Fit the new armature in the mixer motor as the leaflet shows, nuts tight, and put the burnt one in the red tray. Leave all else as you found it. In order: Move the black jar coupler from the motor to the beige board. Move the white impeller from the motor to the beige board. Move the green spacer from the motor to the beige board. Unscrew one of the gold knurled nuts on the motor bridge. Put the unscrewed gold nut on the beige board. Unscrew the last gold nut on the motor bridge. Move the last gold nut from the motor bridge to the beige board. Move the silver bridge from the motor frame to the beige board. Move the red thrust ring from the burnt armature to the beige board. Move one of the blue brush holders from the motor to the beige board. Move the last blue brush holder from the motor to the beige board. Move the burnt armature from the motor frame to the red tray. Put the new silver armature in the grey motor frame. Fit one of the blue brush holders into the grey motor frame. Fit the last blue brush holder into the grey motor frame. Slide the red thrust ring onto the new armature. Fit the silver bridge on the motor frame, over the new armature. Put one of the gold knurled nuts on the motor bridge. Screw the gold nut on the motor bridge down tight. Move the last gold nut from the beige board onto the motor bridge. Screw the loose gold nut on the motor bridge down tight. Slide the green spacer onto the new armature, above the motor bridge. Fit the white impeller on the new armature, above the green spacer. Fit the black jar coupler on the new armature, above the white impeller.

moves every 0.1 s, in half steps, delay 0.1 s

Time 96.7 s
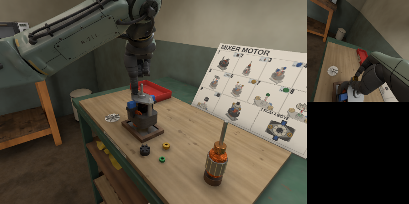C526 R487547378500600500508500600009t520536649i521574650m508554576r486552567e415521318

R499498497500580500500t500495500i499505500m500499502r500499502
R498498499500578500500i499506500m500501504r501497506
R498500499501574498500t499498500m500500506r501497508
R500502500499572497500i500501500m500496507r501498508
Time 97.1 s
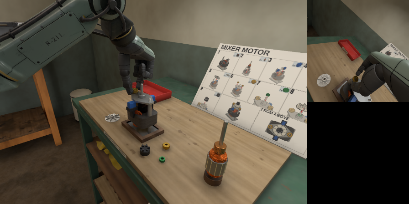C526 R487547377500600500563500578016t520532649i520580650m508554580r487549573e402527317

R500500500498572499500m500498508r500499506
R498500499500572500500t500501500
R498500499499572497500m500502504r500500502
R499500502499572497500m500501503
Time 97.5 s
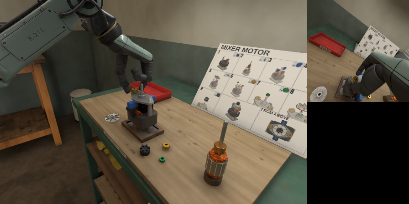C526 R487547377500600501595500532014t519533649i521580650m508552588r487548579e396528319

R499498502498572499500
R500500500498554499500
R499500502498524499500
hold
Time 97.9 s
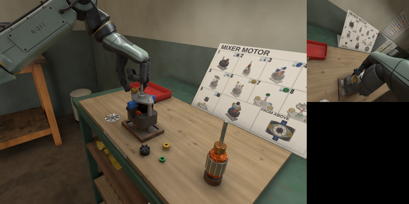C526 R487547377500600501600500495014t519533649i521579650m508553590r487548579e396527324

hold
Ri500499500
R500502500t500503500i500495500
R500504500t500505500i500494500
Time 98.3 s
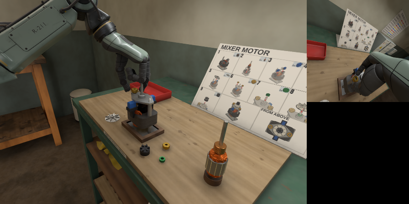C526 R487547377500600500600500495013t520534649i521578650m508553590r487548579e396527324

Ri501494500
Rt500504500i501494500
Rt500499500i500498500
R500500500500494500500t500505499i501493498m500500499r500500499
R500500500500468500500t501511497i502488496m500499496r500500497
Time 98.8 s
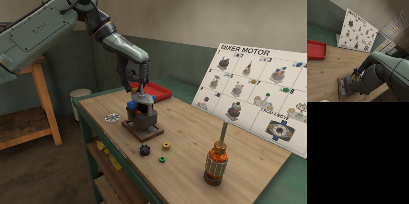C526 R487547377500600500600500495008t520537649i521574651m508553590r487548579e396527324

R500500500500442500500t501515495i502484494r500500496
R500500500502432501500i502485495m500500496
R500500500502430501500t501515496i503484495m500500496r500500497
R500500500500430500500m500500496r500500497
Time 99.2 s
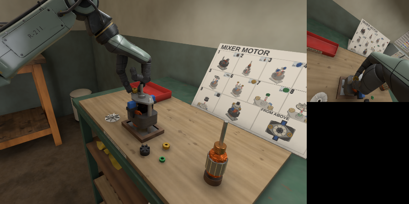C526 R487548377500600500593500538004t520539648i521572650m508552585r487548575e396528318

R500500500500428500500m500500496r500500497
R500500500502428501500m500500496r500501497
R500500500501426503500m500500496r500501497
R500500500501424503500
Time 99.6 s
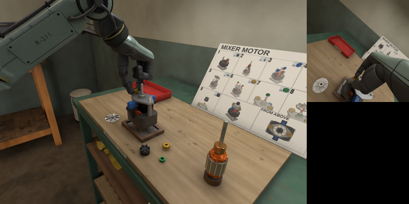C526 R487547377501600500559500581004t520539648i522572650m508553580r487549571e404526317

R502500501502422501500m500501497r500501497
R500500500500424500500
R500500500499428502500
R502500501499452502500m500501499r499502499
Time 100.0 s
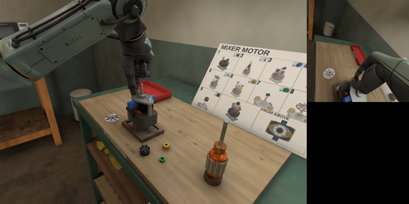C526 R487547378501600500503500600005t520539649i522572650m508554577r487550568e417519319

R500500500500482500500
hold
R500500500
R500500500499500502500t501513496i502486495
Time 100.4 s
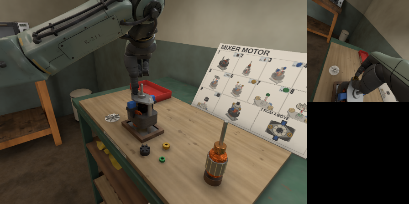C526 R487547378501600500488500599005t520539649i522572650m508554576r486552567e419518320

R500500500499498502500t500506498i500494498
R500500500500494500500t500499500i500501500
R500498500
hold
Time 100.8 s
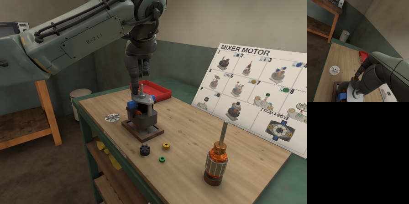C526 R487547378500600500485500599007t521538649i521573651m508554576r486552567e420518320

R500500500500522500500t500499500i500501500
R501500498500552500500t500498500
R499498497500570500500t500494500i499506500m500499502r500499502
R498498499500578500500i499506499m500501505r500498506
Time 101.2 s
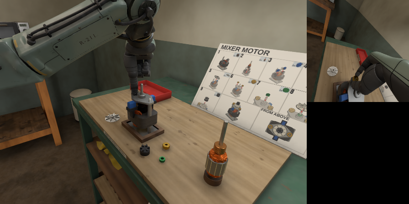C526 R487547377500600500511500599010t520536649i522575651m508554576r486552567e412522318

R498500499500578500500t499498500m500500506r500499506
R500500500499576497500i499501500m500496507r500499507
R500500500499574497500m499498507r501499506
R498500499501572498500m499500506r501498505
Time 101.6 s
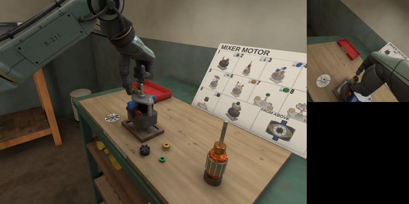C526 R487547377500600500565500576015t520532649i520581650m508552584r486550575e400527317

R498500499500570500500i500499500m500502504
R498500499498572499500m500500503
R500500500498572499500m500500502r500500501
R499500502498572499500
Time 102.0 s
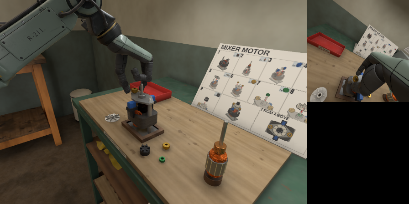C526 R486547377499600501596500530015t520533649i520580650m508552589r487548579e396528320

R499498502498560499500
R500498500498532499500
hold
R500500500498500499500
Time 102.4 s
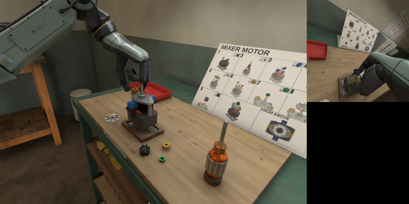C526 R487547377500600501600500495015t520533649i520580650m508552590r487548580e397527324

hold
hold
R500502500t500503500i501496500
R500504500t500505500i501494500
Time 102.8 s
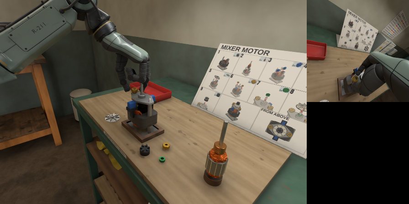C526 R487547377500600500600500495015t520533649i520580650m508552590r487548580e396527324

Rt500505500i501494500
Rt500505500i500494500
Rt500504500i500498500
R500500500500496500500t500504499i500494498m500500499r500500499
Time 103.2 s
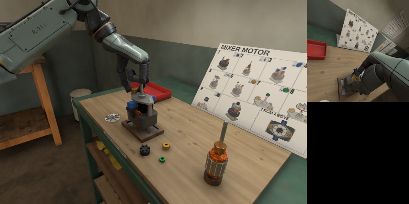C526 R487547377500600500600500495007t520537649i521574651m508553590r487548580e396527324

R500502500500470500500t501510497i502488496m500500496r500500497
R500502500500442500500t502515495i503483494r500500496
R501500498500430500500t501514495m500500496
R500500500502430501500t501514496m500500496r500500497
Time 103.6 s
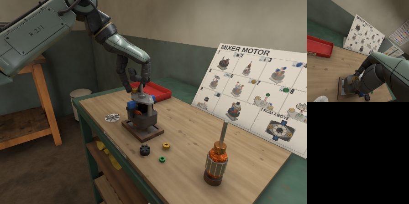C526 R487548377500600499597500525004t520539648i521573650m508553586r487548576e396528320

R502500501502430501500t500514496i502484495m500500496r500500497
R502498501502428501500m500500496r500500497
R500500500500428500500m500500496r500500497
R500500500500428500500r500501497
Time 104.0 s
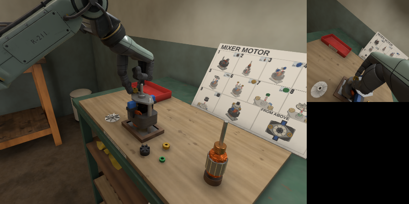C526 R487547377501600500569500572005t520539648i521572650m508553581r487549573e401527317

R500500500501424503500m500500497r500501497
R500500500501422503500m500500497r500501497
R502500501499424502500
R502500501499428502500m500501498r499501498
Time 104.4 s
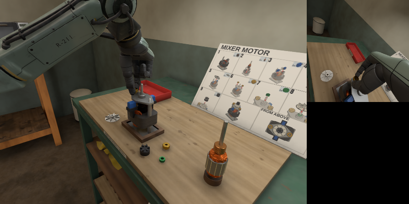C526 R487548377501600500517500599005t520539648i521572650m508553577r487550569e414521318

R500498500499450502500
hold
hold
R500500500500496500500t499514496i502486496r500501500
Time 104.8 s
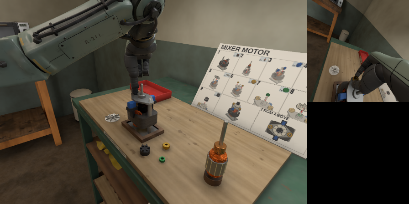C526 R487547378500600500488500599005t521539649i521572650m508554576r486551568e419518320

R500500500500494500500t500506498i501494498
R500498500499496502500t500499500i500500499r500499500
R500498500499504502500i500501500r500499500
R500498500500530500500t500499500
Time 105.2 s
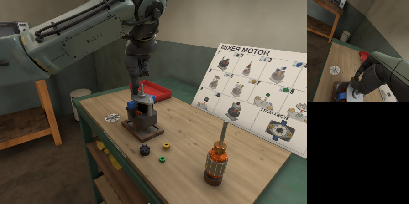C526 R487547378500600500485500599007t521537649i521573650m508554576r486551568e420518320

R499500497500558500500i500501500
R498500499500574500500t500498500i500501500
R498498499501580498500t500495500i499505500m500500502r500500502
R498500499501578498500t499495500i499505500m500501505r500499506
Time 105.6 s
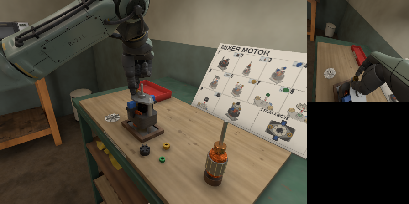C526 R487547377499600500531500595010t521536649i521575650m508554576r486550568e408524317

R498500499500574500500t499498500m500500506r501499506
R500500500498574499500i500501500m500498509r500499507
R500500500499572497500m500498507r500499506
R498500499499572497500t500501500m500500503r500499505
